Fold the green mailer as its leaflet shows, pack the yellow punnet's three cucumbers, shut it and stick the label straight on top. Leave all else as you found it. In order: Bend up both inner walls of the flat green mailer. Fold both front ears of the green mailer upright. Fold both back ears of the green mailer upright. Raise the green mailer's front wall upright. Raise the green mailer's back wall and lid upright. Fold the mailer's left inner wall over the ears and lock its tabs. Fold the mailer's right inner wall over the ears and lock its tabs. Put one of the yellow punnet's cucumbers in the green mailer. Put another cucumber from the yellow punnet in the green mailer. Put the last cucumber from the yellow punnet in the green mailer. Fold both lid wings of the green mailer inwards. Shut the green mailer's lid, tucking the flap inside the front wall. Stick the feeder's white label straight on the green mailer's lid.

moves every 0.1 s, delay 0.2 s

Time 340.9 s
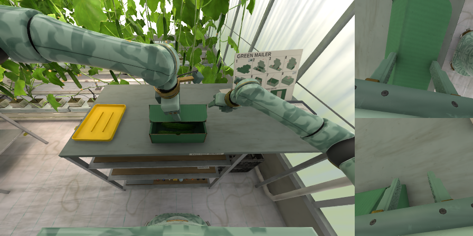C549 R545606363475583550596528502050e607570282 L499581329520594527502527404064e419513300 E500549

R466505511475489514500
R458507506481491510500
R450509500487494504500
R446511496492496500500
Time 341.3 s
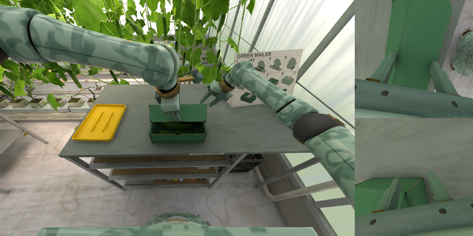C549 R533607369451586509587549503050e588565297 L499581329520594527502527404064e419513300 E500549

R444511496494497499500 L500500499
R452510495495498500500 L500500498
R467507491
R481506488 L500504498501500500500
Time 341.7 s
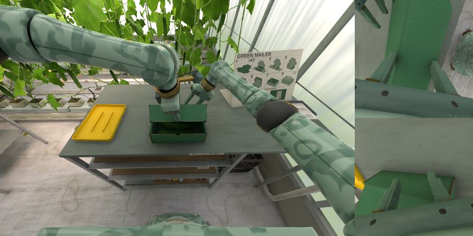C549 R512611369447585492585553502050e563562304 L499581329520594527502527404064e419513300 E500549

R484506487 L501512498503500500500
R487504490 L501519499505501500497
R492502495 L500522500506501500500
L500522502506500500500
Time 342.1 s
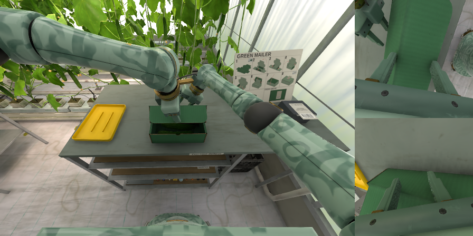C549 R500614365447584490585553501050e557564303 L499583329520594529502529404064e419514301 E500549

L500522503506500500500
L500522504505500499494
L500522504504500500500
L500519503503500500500
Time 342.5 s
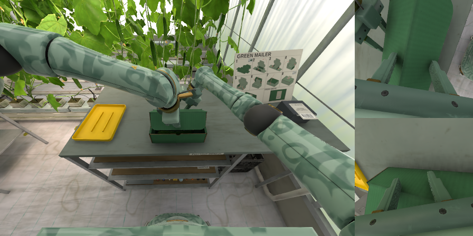C549 R498614364447584490585553501050e558565303 L499592330520591537502538407061e420518302 E500549

L500514503
L499509502501500500497
L499506502
hold
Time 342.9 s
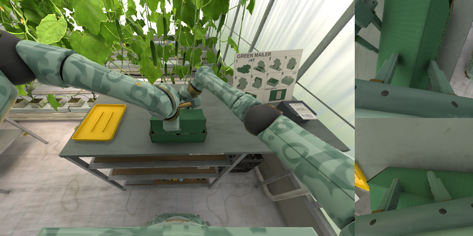C549 R499614364447584490585553501050e558565303 L499599331520589542502542409056e421523304 E500549

hold
L500512500497501500500
L500518498494501500500
L499519493486500501500
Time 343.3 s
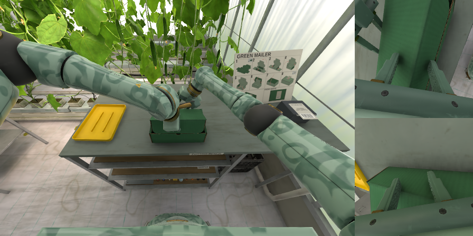C549 R499614364447584490585553501050e558565303 L499599331520588542502543410054e421523304 E500549

L499519489478500501524
L499522487475500500500
R500500501500500500500 L500501501503500500500e501500500
hold
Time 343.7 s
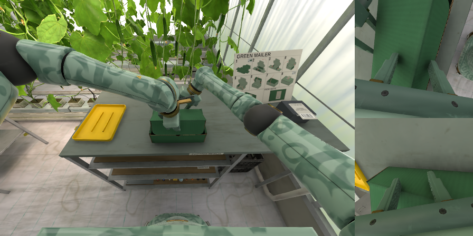C549 R499615364447584491585553501050e558565303 L499600329521594528501528404074e421523304 E500549

hold
L500501499499500500477
R499501500
hold
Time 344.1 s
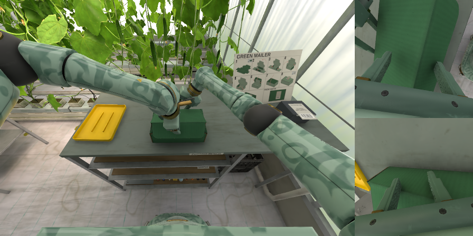C549 R499615364447584491585553502050e558565303 L500600330520591535501536407077e421523304 E500549

hold
L500499503
L500498507501500499511
L500493509503500499500
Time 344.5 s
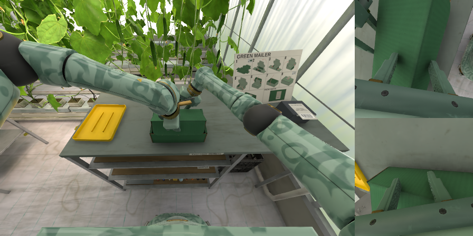C549 R499615364447584491585553501050e558565303 L500600330520592535501535406058e421524304 E500549

L499487509504500500496
L500486506
L500491504502500500500
L500496502
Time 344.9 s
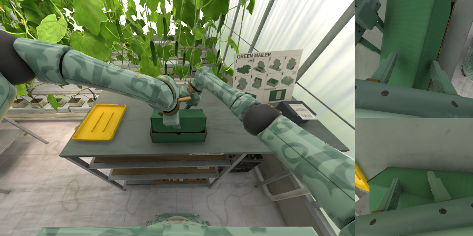C549 R499615364447584491585553501050e558565303 L499596333521591537501538407063e421523303 E500549

hold
hold
L500501501
L500507502503500500500
L500514503504500500490
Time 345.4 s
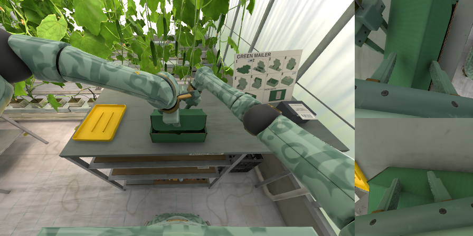C549 R499615364447584491585553501050e558565303 L500595334521590538501538408063e420521303 E500549

L500516502
L500512501502500500500
L500508500
hold
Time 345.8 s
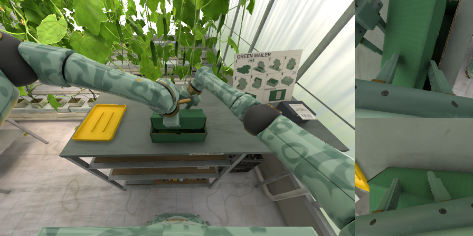C549 R499615364447584491585553501050e558565303 L500599334521589540501541409053e421524304 E500549

hold
hold
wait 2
L500506496497501500500
L499511492493501500504
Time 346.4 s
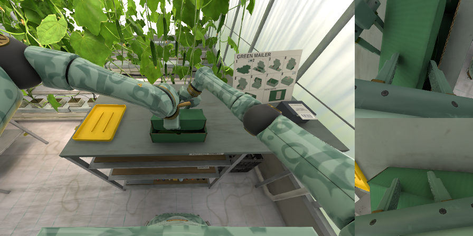C549 R499615364447584491585553501050e558565303 L500601334521589542501542409053e421525304 E500549

L499510488486500501500
L499505488480499501521
L500505488479499500500
R502499500 L500508490483500499500
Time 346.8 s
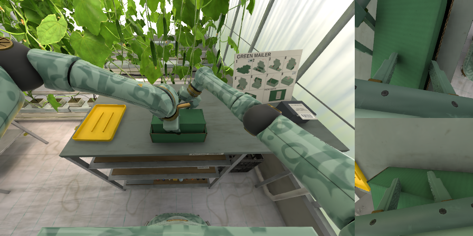C549 R498615364447584491585553501050e558565303 L499604332521592533500534406058e421527304 E500549

R513498505 L500515492488500500500
R527497510 L500518494493500501500
R542497510504502498500 L500514496496500501500
R550497505508505495500 L500508498
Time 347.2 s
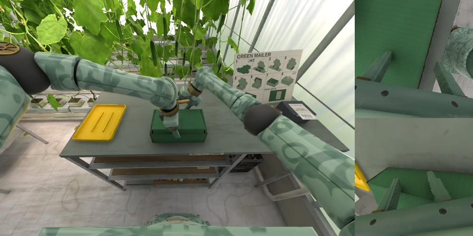C549 R500615365447584491585553501050e558565303 L500607328521597510501510401080e422530305 E500549

R556497500510506494500 L500497499
R556497497510507494500 L500490499
R552497495510509493500 L500490500
R547496491511511493500
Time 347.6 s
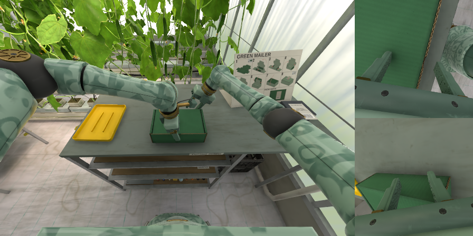C549 R520614368452588501588548501050e576567300 L499610327521598507500507400079e422532305 E500549

R538495484511514494500 L500498499
R530494478511517494500
R524493474511519494500
R521493475511518495500
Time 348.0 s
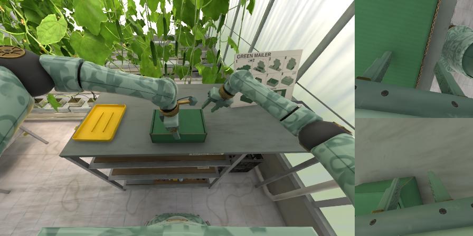C549 R540613364462590522591540493050e598570289 L499608327521598507500507400079e422531305 E500549

R513496484507511498500 L500500500
R504499494502504499500
hold
R499499500
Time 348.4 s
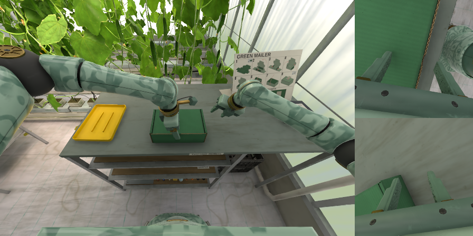C549 R549611355476588542591536477050e611569279 L499607327521598507500507400079e422531305 E500549

L500498499
R500493499e501494500 L500493499e497501499
R500485499e500486498 L500485499e496499497
R499476499501500500500e498480497 L500477499e496494495
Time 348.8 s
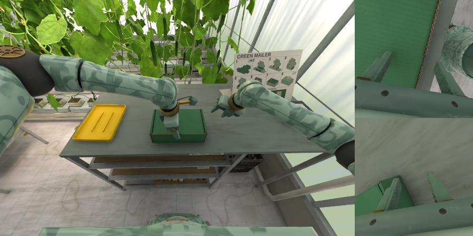C549 R549611355477588542591535476050e611569279 L499607327521598507500507400079e422531305 E500549

R499472499e497478496 L500473499501500500500e497490494
R500474499e496479497 L501474499e498490494
R500478500e496480497 L501478500e499491494
R500485500e495483496 L500485500e500494495
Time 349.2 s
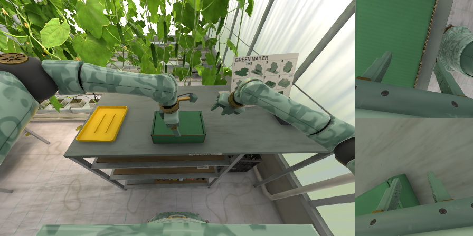C549 R549608357477587543591535477050e611569280 L499605329521598507500507400079e421535306 E500549

R500494500499500500500 L500494500e498501496
hold
hold
hold
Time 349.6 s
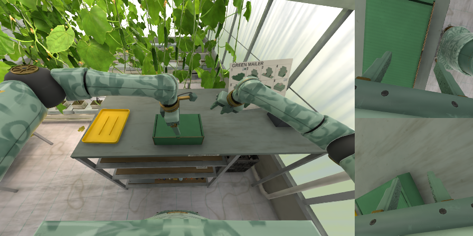C549 R549610360477588542591535476050e609570282 L499607332521598507500507400079e420541307 E500549

hold
R523497494501494491500 L491500514500500502460
R545496490502488482500 L482503530500499504460
R557496488502486477500 L478505538500499506460
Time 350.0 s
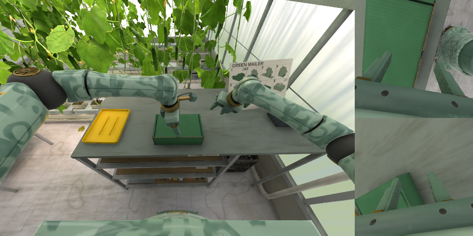C549 R549611360477588542591535476050e609570282 L499607332521598507500507400079e420541306 E500549

R558496488502486477500 L478505538500500506460
R557495488501485477500 L477505538500500506500
R555495488501485476500 L478505535500499505500
R556496488501486476500 L486503523501499504500
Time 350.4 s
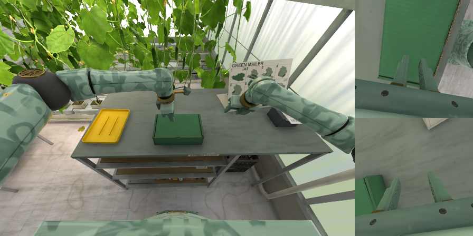C549 R570610355495591542600508494050e617565275 L491609346514599506500507400003e422543307 E500549

R557496487502486476500
R557496487502485477500
R556496487501486477500
R556495488501486477500 L500499500500500500500
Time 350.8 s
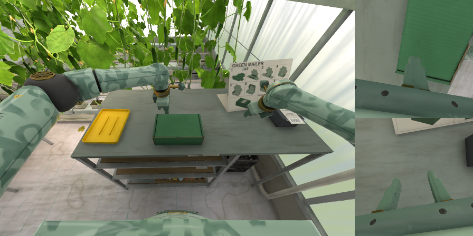C549 R593608350516588545595475515050e625560265 L485611356509599506501506400000e425544307 E500549

R555496488502486477500
R555496488502485477500
R555496487502485477500
R555495488502486477500
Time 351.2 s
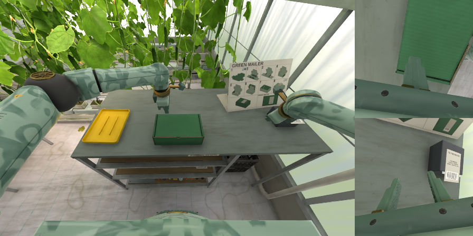C549 R616607346533578552577445532050e632554253 L485611356509599507501507400000e425544307 E500549

R555497488502485477500
R553500489502485476500
R547504491502485476500
R539513495502484474500
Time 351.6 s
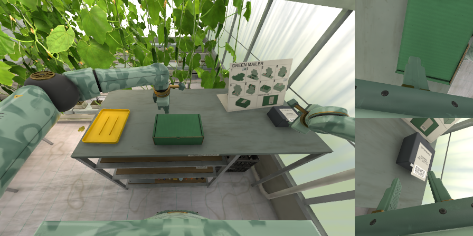C549 R640606341545563563547423544050e636547241 L485611356509599507501507400000e425544307 E500549

R530521498502484475500
R515517500502489484500
hold
hold
